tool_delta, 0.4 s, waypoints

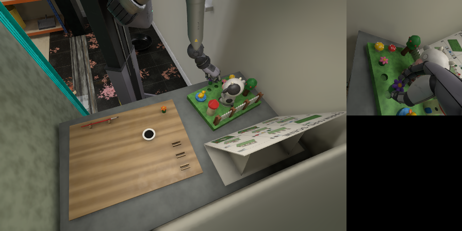R 205 603 609, 7 99 16, 92 0 -39, 24, tips 13 20 105, 20 57 105, 5 57 104, -8 36 47. Base. Camera 702, 1 84 54, 100 -1 0

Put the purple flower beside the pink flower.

R531534519500500500485t501511498i499494499m500496498r500500500 B500500500
